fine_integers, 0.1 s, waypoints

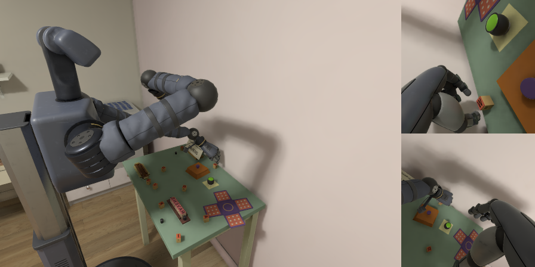R 438 56 417, 0 0 -100, 100 0 0, 96, tips 15 -12 123, 21 106 124, 4 106 125, -13 107 122, -28 104 102. L 726 112 56, 49 9 -87, -19 98 0, 19, tips 15 -23 125, 15 -70 125, 6 -44 75, -10 -40 66, -22 -39 60. Base. Camera 42 -777 795, 49 75 -44, 84 -54 2
43762,5630,41650,-22213,-22211,7,9600,1494,-1203,12307,2111,10564,12424,395,10632,12533,-1254,10667,12163,-2815,10435,10223,72591,11201,5612,-2556,26083,629,1894,1512,-2308,12460,1508,-7016,12516,626,-4388,7469,-967,-4016,6628,-2151,-3868,5952,0,0,0

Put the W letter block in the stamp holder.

43779,5708,41683,-22216,-22213,2,9600,1492,-1200,12307,2112,10562,12425,393,10631,12533,-1256,10666,12164,-2816,10434,10224,72586,11226,5597,-2554,26084,635,1896,1528,-2273,12446,1539,-6962,12513,620,-4374,7503,-973,-4001,6674,-2131,-3861,5946,2,0,-8
